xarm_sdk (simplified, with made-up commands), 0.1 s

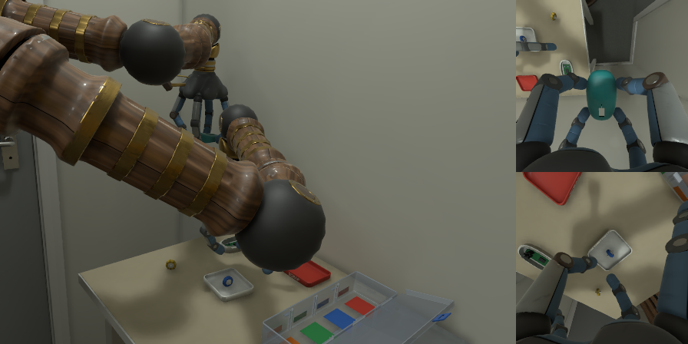R 620 -32 900, 0 1 -100, -100 3 0, 32, tips 0 -26 179, 146 0 158, 0 26 178, -145 0 159. L 706 268 1078, 0 0 -100, -73 68 0, 73, tips 0 46 178, 47 -2 178, 1 -46 179, -46 -1 178. Camera 130 -756 1366, 58 75 -31, 81 -59 7
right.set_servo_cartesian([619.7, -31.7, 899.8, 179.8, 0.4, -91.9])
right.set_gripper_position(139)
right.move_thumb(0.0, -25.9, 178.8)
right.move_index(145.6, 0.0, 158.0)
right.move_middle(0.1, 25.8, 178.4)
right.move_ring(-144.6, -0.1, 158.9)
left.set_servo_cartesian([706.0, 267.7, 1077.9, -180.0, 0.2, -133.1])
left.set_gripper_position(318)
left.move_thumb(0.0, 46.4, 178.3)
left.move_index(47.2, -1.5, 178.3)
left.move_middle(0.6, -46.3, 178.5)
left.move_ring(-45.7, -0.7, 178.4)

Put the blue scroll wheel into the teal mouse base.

right.set_servo_cartesian([617.2, -35.1, 889.0, 179.8, 0.5, -91.9])
right.set_gripper_position(138)
right.move_thumb(0.0, -25.1, 178.8)
right.move_index(146.0, 0.0, 157.7)
right.move_middle(0.1, 25.3, 178.4)
right.move_ring(-145.9, -0.1, 158.0)
left.set_servo_cartesian([706.0, 267.8, 1078.0, -180.0, 0.2, -133.1])
left.set_gripper_position(251)
left.move_thumb(0.0, 35.8, 175.0)
left.move_index(31.3, 2.8, 172.5)
left.move_middle(-4.5, -30.1, 173.4)
left.move_ring(-29.6, -7.2, 172.4)
